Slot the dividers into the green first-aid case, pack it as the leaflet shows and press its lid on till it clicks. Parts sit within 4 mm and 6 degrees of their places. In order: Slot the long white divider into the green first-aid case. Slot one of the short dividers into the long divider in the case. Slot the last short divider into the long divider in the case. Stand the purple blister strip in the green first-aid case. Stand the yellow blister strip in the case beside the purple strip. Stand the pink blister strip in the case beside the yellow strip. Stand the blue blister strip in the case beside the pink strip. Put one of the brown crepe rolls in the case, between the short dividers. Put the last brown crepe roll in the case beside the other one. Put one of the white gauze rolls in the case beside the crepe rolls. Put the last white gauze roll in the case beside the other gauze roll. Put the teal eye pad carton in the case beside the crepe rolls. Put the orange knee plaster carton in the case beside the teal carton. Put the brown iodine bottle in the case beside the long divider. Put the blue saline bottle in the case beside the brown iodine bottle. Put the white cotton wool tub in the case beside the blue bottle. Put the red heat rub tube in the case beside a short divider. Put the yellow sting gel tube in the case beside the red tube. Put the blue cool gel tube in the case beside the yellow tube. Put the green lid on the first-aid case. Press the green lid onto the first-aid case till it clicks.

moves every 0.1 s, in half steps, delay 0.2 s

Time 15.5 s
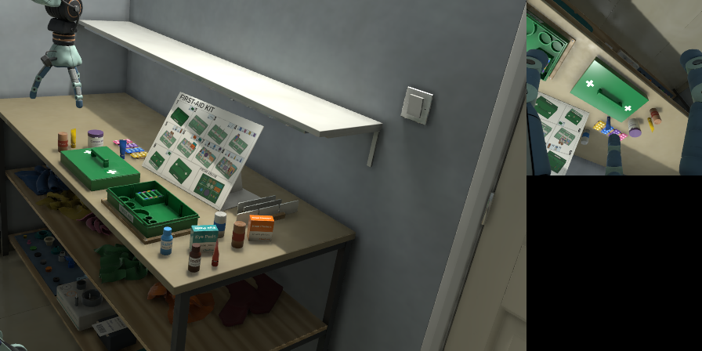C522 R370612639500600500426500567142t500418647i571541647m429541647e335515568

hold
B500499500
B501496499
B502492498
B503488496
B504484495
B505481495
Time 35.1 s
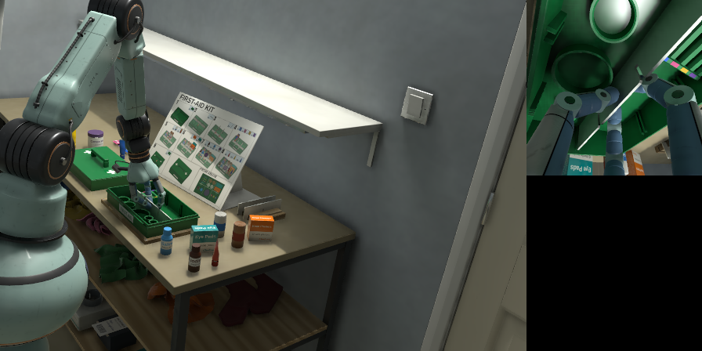C522 R441681620524597504576478562018t500497643i523512648m480512648e420543579

Rt500499500i505503500m495503500
Rt500499500
Rt500501500i505502499m496502499
Rt500501500i506502500m495502499
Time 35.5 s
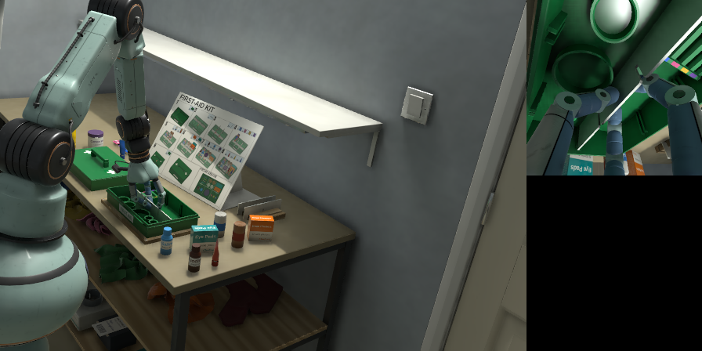C522 R441681620524597504576478562021t500497643i524513648m478513648e420543579

Ri507503500m494503500
Ri507504501m492504501
Ri507505501m492505501
Rm493504501
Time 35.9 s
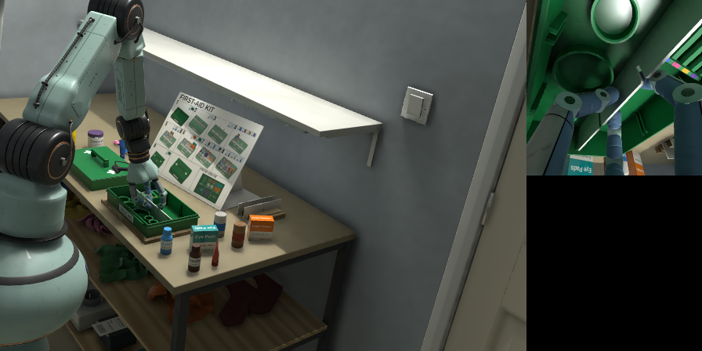C522 R441681619524597504576478562031t500497644i531516647m472516648e420543579

Ri503502500m495503500
hold
hold
hold
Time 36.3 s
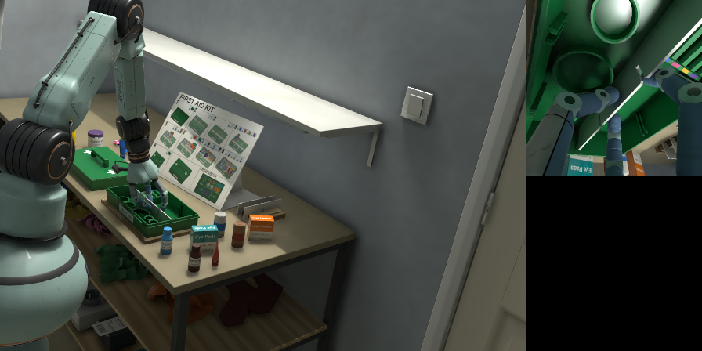C522 R441681619524597504576478562042t500497644i537520648m464521649e420543579

R502476494500500504500
R507452485497502508500
R515440463495502516500
R522436446490500525500
R525436436488500529500i500501499m499500499
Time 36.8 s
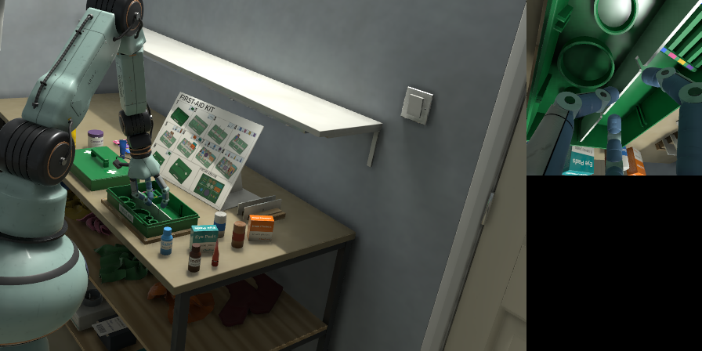C522 R442674617520598503577482561042t500497644i537520648m463521648e421536571

R525436434487500531500m499501499
R534436432489496533500
R545438435493492532500m500500499
R569446443502486526500
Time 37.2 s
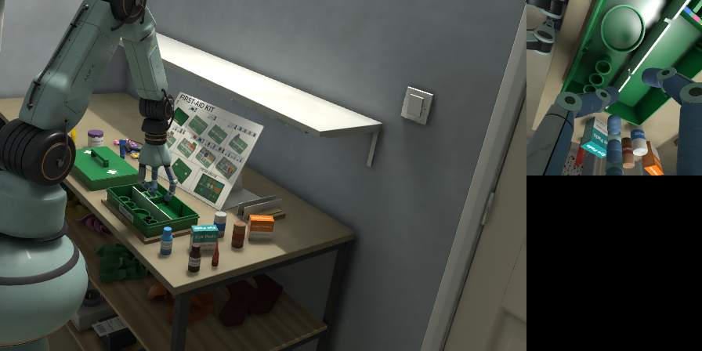C522 R446660603498600496578505562043t500497644i537521647m463522648e425528556

R594458453511480519500
R613478473521472510500
R623496492530468498500
R630506503533466491500
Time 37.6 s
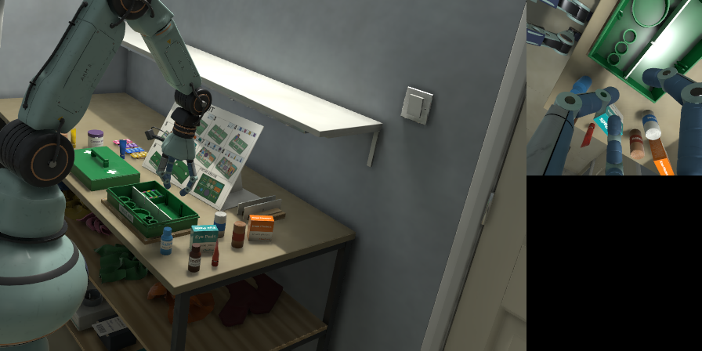C522 R460650592482598498570515570043t500497644i537521647m463521647e430527549

R632510507535464485500
R629514512539464483500
R629518518542462481500
R624524530544458479500
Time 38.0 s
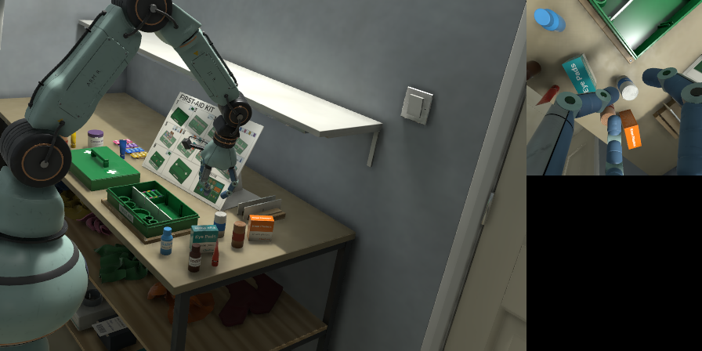C522 R487650592483597518550493586043t500497644i537521647m463521647e442532547

R621530544548452478500
R610536559554448476500
R596542574558444475500
R573550590562444473500
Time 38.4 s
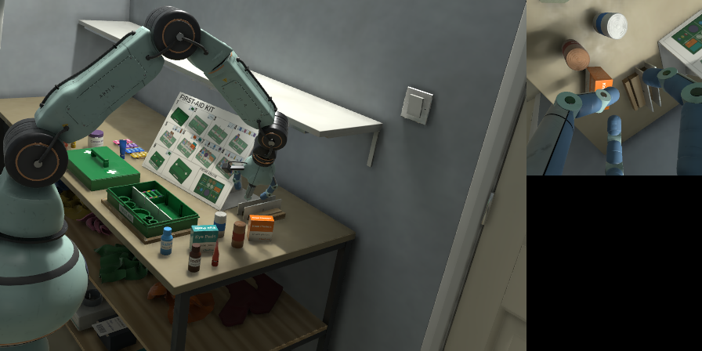C522 R518655601486587548512454588043t500497644i537521647m463521647e465551546

R550554602560446473500
R529556607547450470500
R512552601525458470500
R483544583484470473500
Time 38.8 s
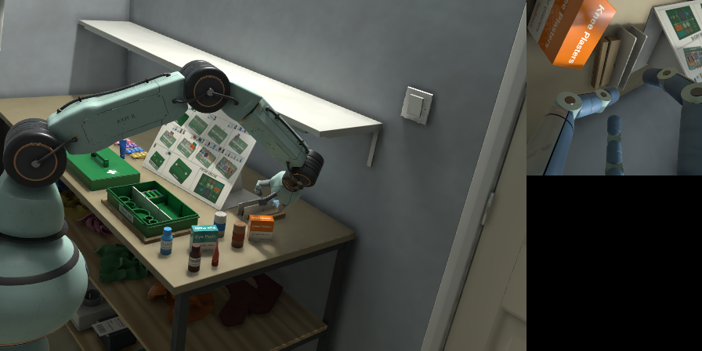C522 R532664621474564572469424556043t500497644i537521647m463521647e480582551

R463534563448484474500
R464524543444494475500
R474524526457498482500
R489514511477500492500
